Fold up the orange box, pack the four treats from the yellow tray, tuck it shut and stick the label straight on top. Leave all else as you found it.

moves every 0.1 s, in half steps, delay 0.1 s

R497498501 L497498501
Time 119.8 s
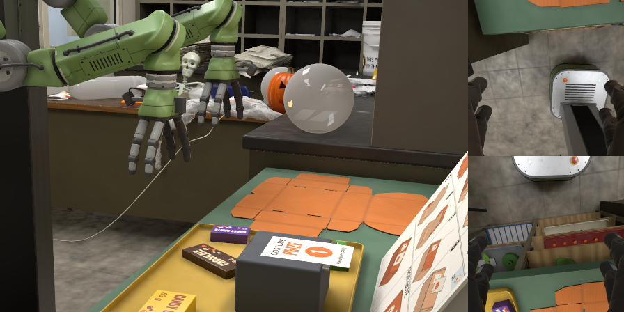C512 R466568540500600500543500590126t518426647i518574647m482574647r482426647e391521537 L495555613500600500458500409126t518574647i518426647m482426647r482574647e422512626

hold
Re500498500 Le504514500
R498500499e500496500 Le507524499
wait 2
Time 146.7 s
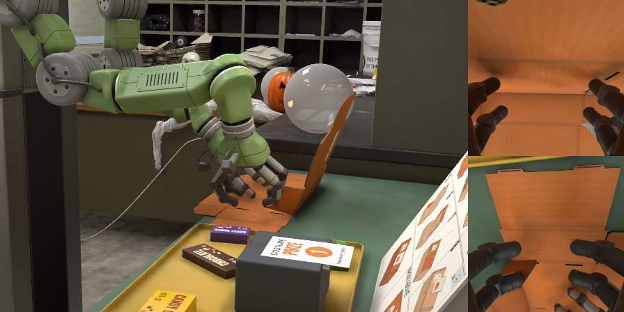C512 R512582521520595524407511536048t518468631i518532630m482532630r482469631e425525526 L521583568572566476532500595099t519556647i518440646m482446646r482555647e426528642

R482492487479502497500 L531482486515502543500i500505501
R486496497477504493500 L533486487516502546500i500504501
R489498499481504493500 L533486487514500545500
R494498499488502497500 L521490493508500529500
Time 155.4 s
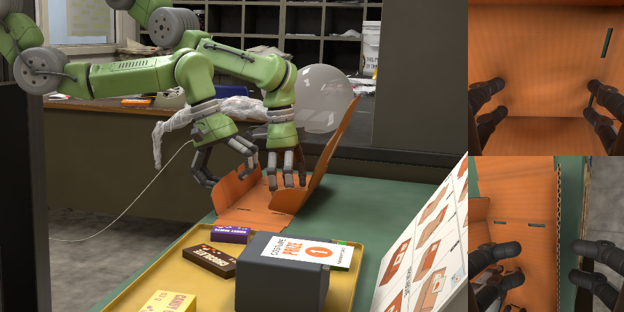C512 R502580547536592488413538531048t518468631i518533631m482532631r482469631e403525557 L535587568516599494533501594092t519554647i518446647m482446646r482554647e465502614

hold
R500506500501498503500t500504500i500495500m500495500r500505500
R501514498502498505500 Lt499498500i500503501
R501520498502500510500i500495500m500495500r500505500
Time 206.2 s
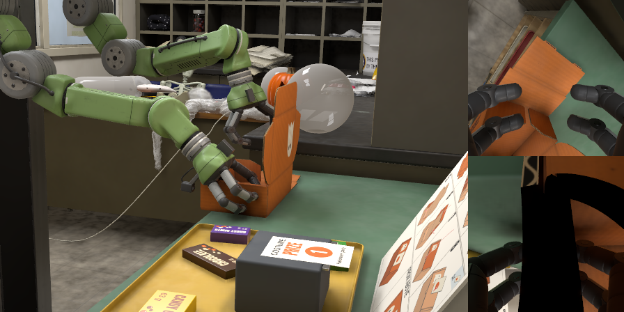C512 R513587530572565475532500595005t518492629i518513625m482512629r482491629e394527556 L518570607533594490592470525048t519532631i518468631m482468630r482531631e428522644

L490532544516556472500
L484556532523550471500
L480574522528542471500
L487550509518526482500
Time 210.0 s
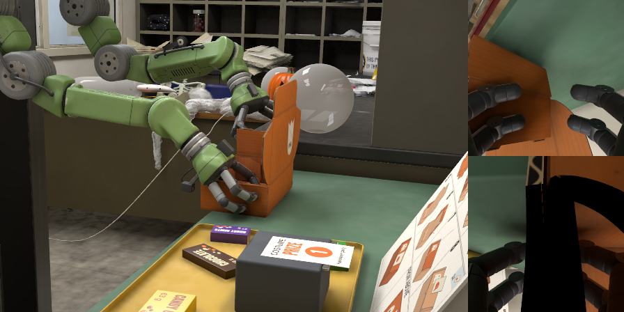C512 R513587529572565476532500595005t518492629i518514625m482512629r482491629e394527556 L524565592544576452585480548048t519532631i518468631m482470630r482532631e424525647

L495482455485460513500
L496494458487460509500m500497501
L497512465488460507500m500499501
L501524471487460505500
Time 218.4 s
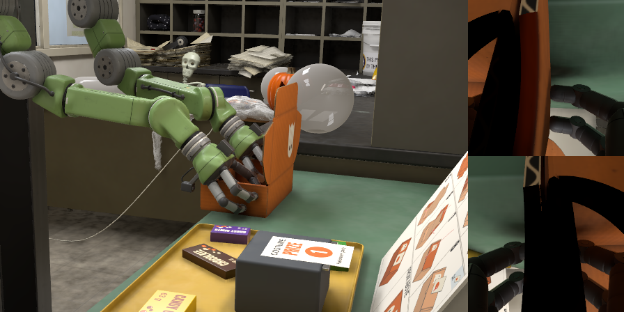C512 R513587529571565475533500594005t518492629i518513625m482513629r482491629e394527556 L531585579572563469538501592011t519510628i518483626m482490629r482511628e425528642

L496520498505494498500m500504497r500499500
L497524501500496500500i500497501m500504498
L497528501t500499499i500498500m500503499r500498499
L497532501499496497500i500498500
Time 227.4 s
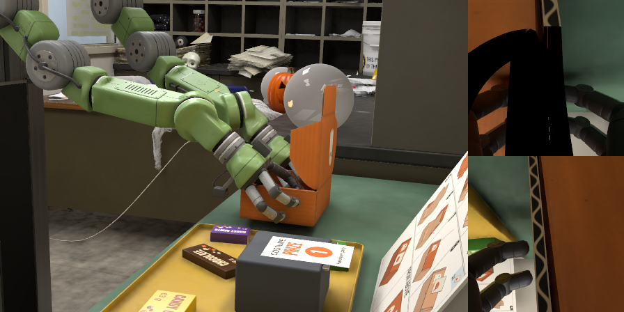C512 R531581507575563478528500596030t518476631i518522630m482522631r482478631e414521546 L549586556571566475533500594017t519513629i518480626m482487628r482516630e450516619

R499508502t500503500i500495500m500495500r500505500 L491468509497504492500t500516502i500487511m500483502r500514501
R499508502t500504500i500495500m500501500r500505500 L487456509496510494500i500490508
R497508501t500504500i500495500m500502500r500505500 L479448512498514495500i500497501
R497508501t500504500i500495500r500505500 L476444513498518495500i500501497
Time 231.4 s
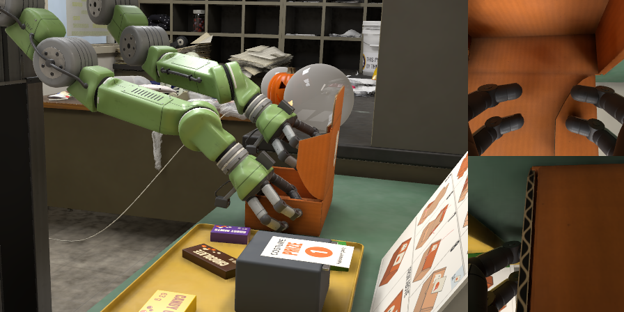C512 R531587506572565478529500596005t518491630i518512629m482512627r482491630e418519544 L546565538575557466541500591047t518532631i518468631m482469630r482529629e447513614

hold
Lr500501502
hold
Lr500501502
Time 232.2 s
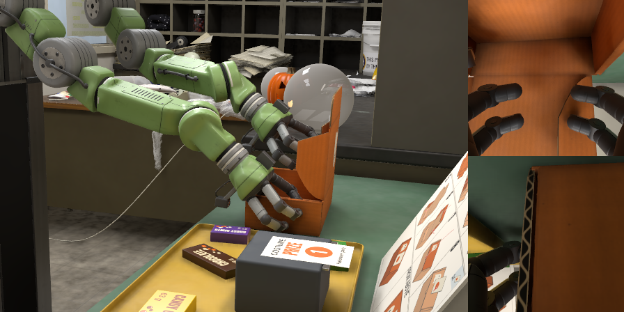C512 R532587506572566478529500596005t518491629i518512629m482512627r482491630e418519544 L541565541573558464545500590047t518532630i518468631m482468630r482532631e444515617

L467504586500528500500
L482504573499510502500
L491508549501484503500
L494510530504464506500
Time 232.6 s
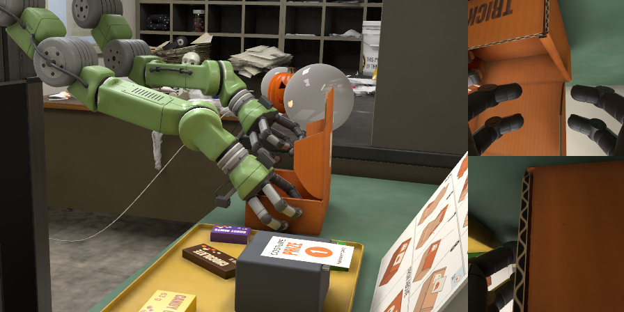C512 R532587506572565478528500596005t518491629i518512629m482513627r482492630e418519544 L534565558569558456553501585048t518532630i518468631m482468630r482532631e433522633

L494510522505456507500
L497506512503468504500
L500502504
hold
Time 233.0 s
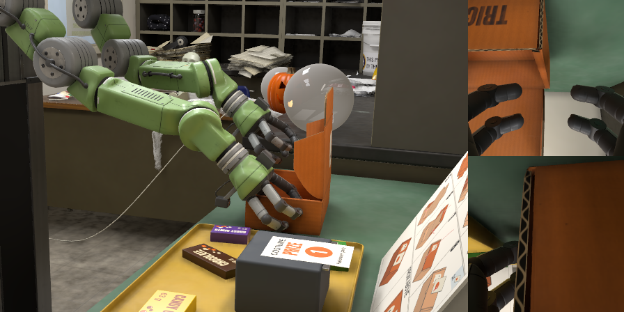C512 R532587506573565479528500596005t518491629i518512629m482514627r482492630e418519544 L534567562575561475532500595048t518532630i518468631m482468630r482532631e432521631

hold
L498498499501516498500e494510513
L497496496499532497500
L497496496497536496500
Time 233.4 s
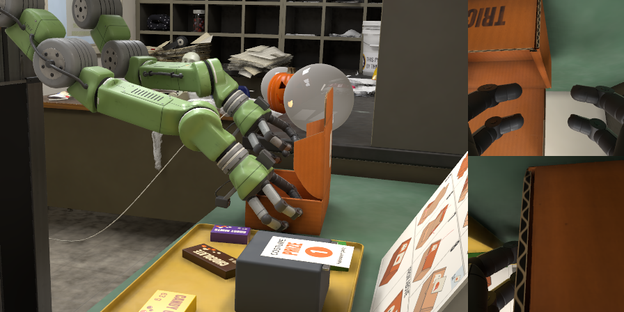C512 R532587506572565479528500596005t518491629i518512629m482514627r482492630e418520544 L533567562573561469539500592048t518532630i518468631m482468630r482532631e432522632

L499494497495536496500
L504496493497534496500
L513494486498528495500
L528494471
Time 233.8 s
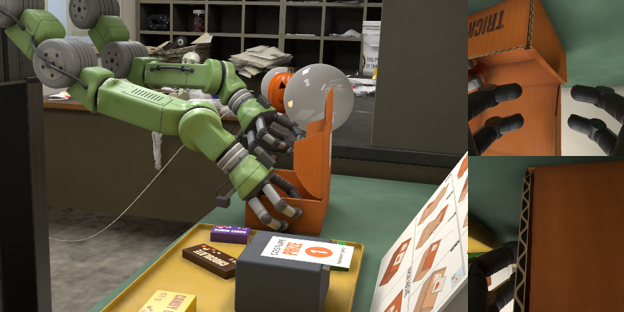C512 R532587506572565478528500596005t518491629i518512629m482514627r482492630e418520544 L534565560564558450561500579048t518532630i518468631m482468630r482532631e431523637

L535500457500500500500
L521502444502484501500
L503502439502472501500
L503498439500472500500r500499499
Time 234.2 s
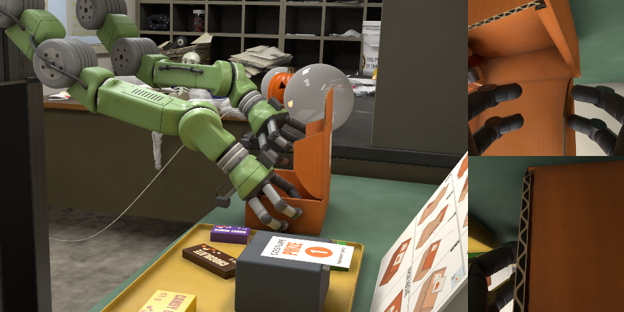C512 R532587506572565478528500596005t518491629i518512629m482514627r482492630e418520544 L539565550567558453558500582048t518532630i518468631m482468630r482533631e438520630

L513496446498478499500
L521498457500484500500
L523498467500490500500r500497499
L523498476500494500500
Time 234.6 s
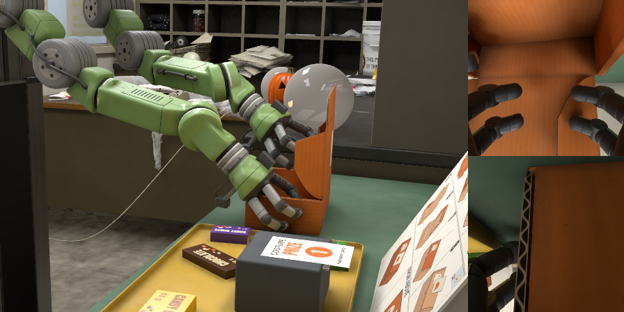C512 R532587506572565479528500596005t518491629i518512629m482513627r482492630e418520544 L543565540573557463545500589047t518532631i518468631m482468630r482533630e444516619

L520500486
L514500494r500498501
L505500498r500499501
hold
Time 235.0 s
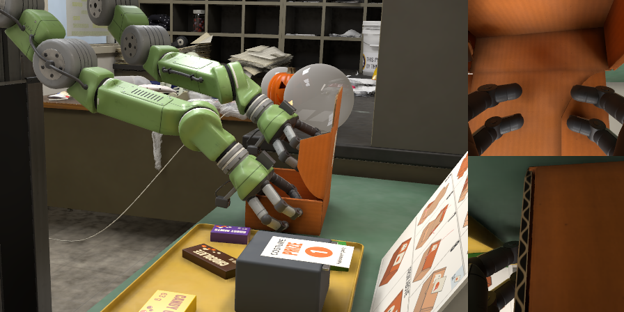C512 R532587506572565478528500596005t518491629i518512629m482513627r482492630e418520544 L546565537574557465543500590048t518532630i518468631m482468630r482531630e448512614

hold
hold
Lr500500501
hold
Lr500501501
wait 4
Lr500501500
hold
hold
Lr500501500
hold
hold
hold
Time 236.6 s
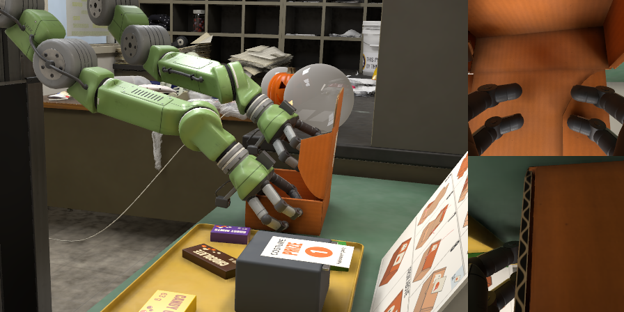C512 R532587506572565478529500596005t518491629i518512629m482514627r482492630e418520544 L546565537574557465543500590048t518532630i518468631m482468630r482532630e448512614

L496500503r500501501
L473502523500506500500
L448502546500514500500
L450504574500524500500
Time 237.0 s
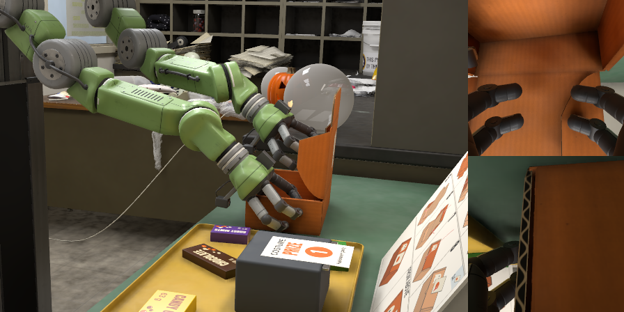C512 R532587506572566478529500596005t518491629i518512629m482514627r482492630e418520544 L542565540573557462546500589048t518532630i518468631m482468630r482532631e445514617

L468502587500528500500
L484504574501510503500r500500499
L491506551503486504500r500499499
L493510532504464506500
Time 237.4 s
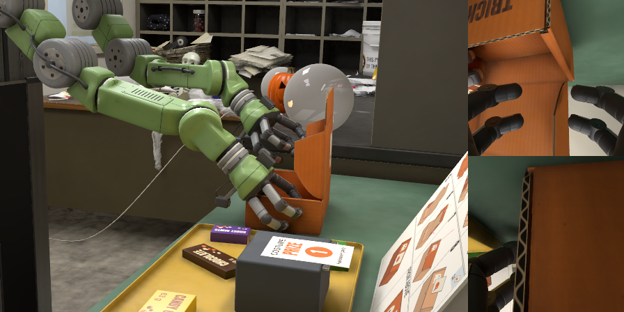C512 R532587506572565478528500596005t518491629i518512629m482514627r482492630e418520544 L535565557568559455555500584048t518532630i518468631m482468630r482532631e434521633

L494510522504456506500
L497504512504470502500
L500500504502488501500
L500500500500496500500
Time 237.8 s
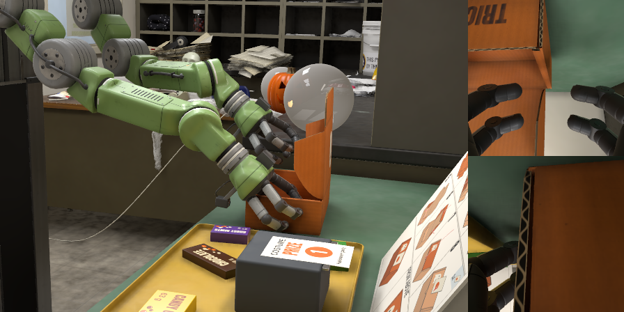C512 R532587506572565479528500596005t518491629i518512629m482514627r482492630e418520544 L534567561574562473534500594048t518532630i518468631m482468630r482532630e433521631

hold
hold
R493516505t500504498i500494497m500496499r500508496 L480492514503496508500
R493512505t500501499i500498499m500498500r500503499 L459484529504492515500
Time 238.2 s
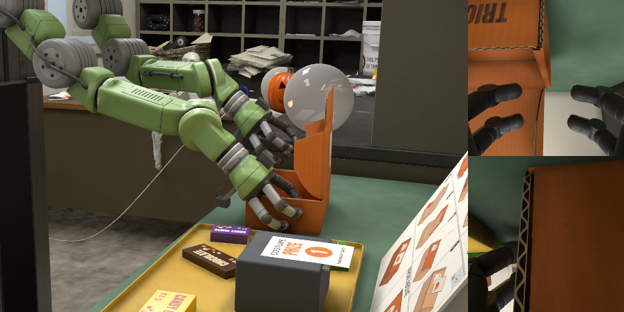C512 R532587506572566479528500596005t518491629i518512629m482514627r482492630e418520544 L534567562574562475532500595048t518532630i518468631m482468630r482532630e433521631

R494506508t500499500i500501500m500501500r500499500 L451480536505490518500
R494500508t500499500 L454480540506490519500
R495486506t500498500i500502500m500502500r500498500 L460478545506492519500
R493468505t500498500i500503500m500502500r500498500 L467478549506496519500
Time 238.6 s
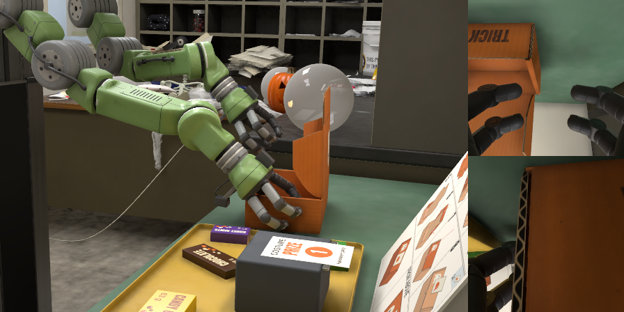C512 R531586507573565479528500596008t518490630i518514629m482515627r482491631e417520545 L524563570567572482526500597048t518532630i518468631m482468630r482532630e428520635

R478440505498496499500t500493500i500506500m500506501r500492500 L473480556506498521500e492496516
R457422506502492505500t500488500i500512501m500512502r500486500 L476480557506500521500
R442424509505492513500t500484502i500516502m500517508r500482500e455502509 L482480560506502521500
R431438513506496521500t500486501i500513502m500515508r500485500 L484480564507502521500
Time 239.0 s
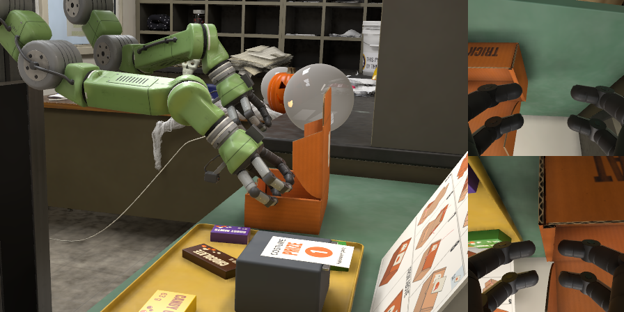C512 R525573508572567482524500597027t518480630i518522630m482523629r482481631e409521547 L518559582556582485525500597048t518532630i518468631m482468630r482532630e425519640

R422452518506498528500i500507500m500508504 L485480562507504521500
R417462524507498535500m500501498 L487482563507504521500
R419464534509502536500m500498495r500498500 L487482563507502521500
R425462543510504534500m500498496 L487480563506502521500
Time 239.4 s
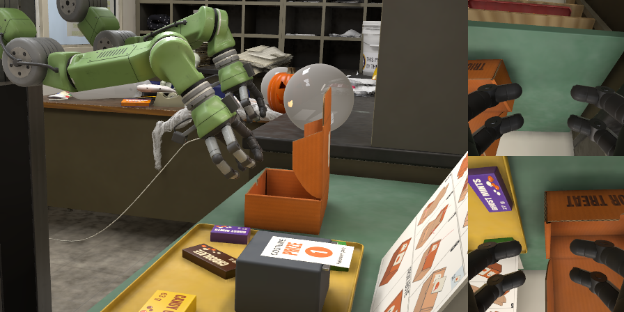C512 R507563513557581486523500597048t518468631i518532631m482533634r482469631e401520549 L515555596542590488528499596048t518532630i518468631m482468630r482532630e425516643

R432462556508504533500 L485480562506504521500
R439460566508506533500 L485480562507504521500
R441460569510508534500 L485480562507504521500
R441462569510508534500 L487482563506504521500
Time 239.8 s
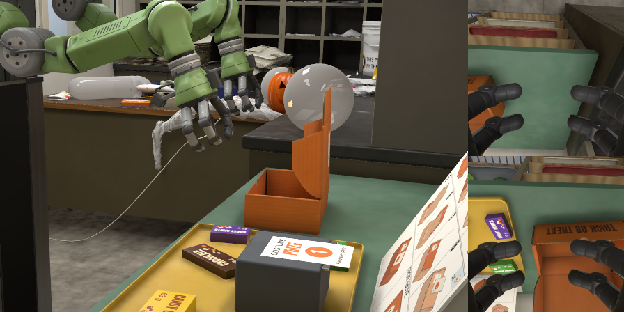C512 R492555526536593490528500596048t518468631i518532631m482532631r482468631e398515552 L511551609528596491531500595048t518532630i518468631m482468630r482532630e426512644

R441462569508508533500 L487482563506504521500
R447464563510506529500 L487482558506502519500
R465476539506504519500 L489488537505502512500
L494496513
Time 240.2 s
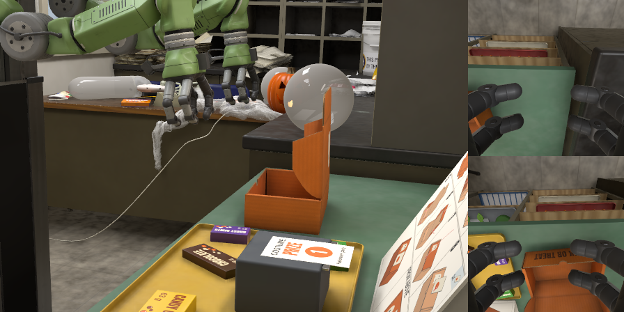C512 R481547540516599495533500594048t518468631i518532631m482532631r482468631e398508555 L509547622514599494533501594048t518532630i518468631m482468630r482532630e429508646

hold
R499500497501500503500
hold
hold
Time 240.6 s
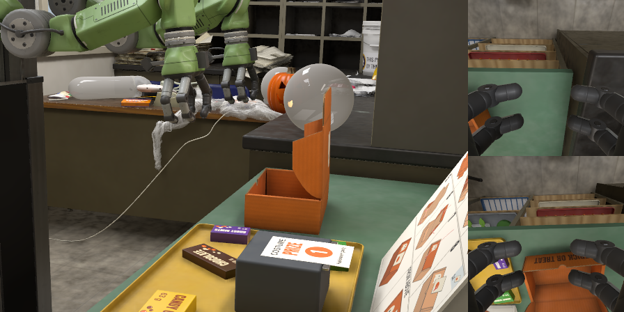C512 R480547540513599495533500594048t518468631i518532631m482532631r482468631e398506555 L508547622513599495533500594048t518532630i518468631m482468630r482532630e429507646

R496498503
hold
L497498501
L497498501
hold
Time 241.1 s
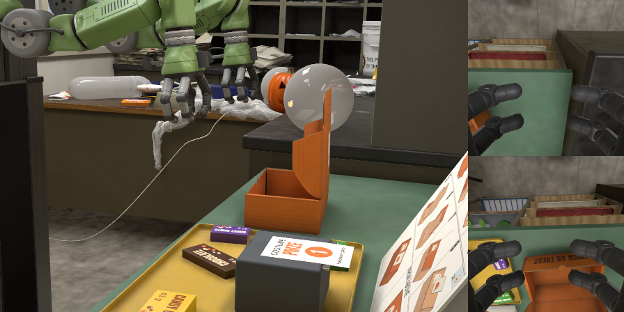C512 R480547541513599495533500594048t518468631i518532631m482532631r482468631e398506555 L508547622513599495533500594048t518532630i518468631m482468630r482532630e429507646

hold
Rt500499501i500501502m500502502r500498502
Rt500490509i500510510m500511510r500489510
Rt500479515i500526516m500526516r500474516
Rt500465513i500531513m500531513r500469513
Ri500526506m500525506r500475506
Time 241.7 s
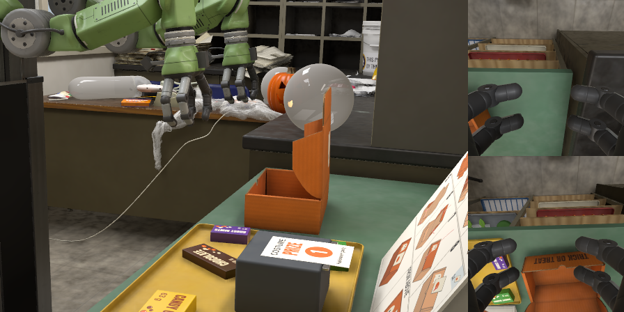C512 R480547541513599495533500594071t518457641i518544641m482545641r482455641e398506555 L508547622513599495533500594048t518532630i518468631m482468630r482532630e429507646

Rt500483500i500517500m500517500r500483500
Rt500492499
Ri500504500
Rm500501500
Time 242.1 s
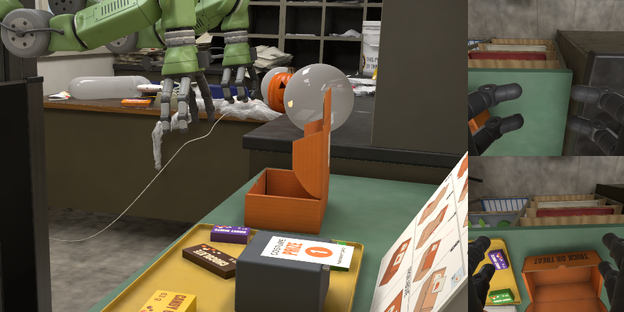C512 R480547541513599495533500594126t518428647i518572646m482573646r482427647e398506555 L508547622513599495533500594048t518532630i518468631m482468630r482532630e429507646

hold
Lt500501502i500498502m500498502r500502502
Lt500507508i500489509m500489510r500511510
Lt500523516i500474516m500474516r500526516
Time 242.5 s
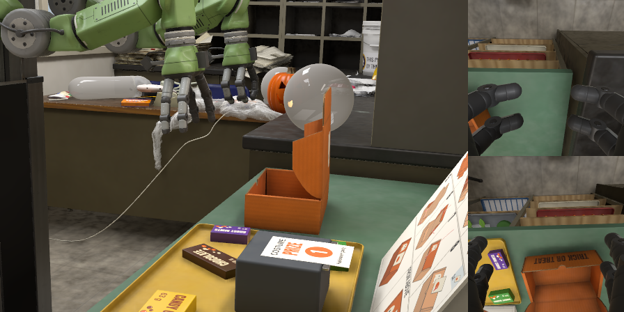C512 R480547541513599495533500594126t518426647i518574647m482574646r482426646e398506555 L508547622513599495533500594050t518533632i518467632m482467632r482533632e429507646

Lt500532514i500469514m500469514r500531514
Lt500531506i500475506m500475506r500525506
Lt500517501
Lt500509499i500491499m500491499r500509499
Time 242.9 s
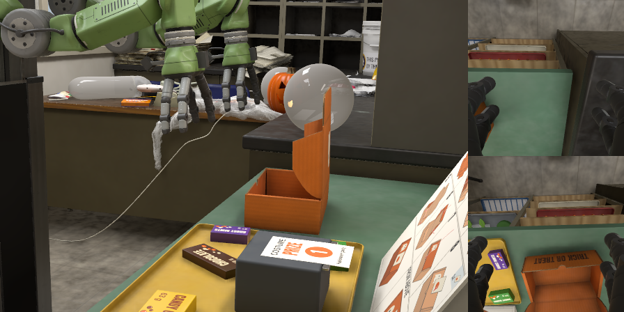C512 R480547541513599495533500594126t518426647i518574647m482574646r482426646e398506555 L508547622513599495533500594120t518568647i518433647m482433647r482567647e429507646

hold
hold
hold
B502498500
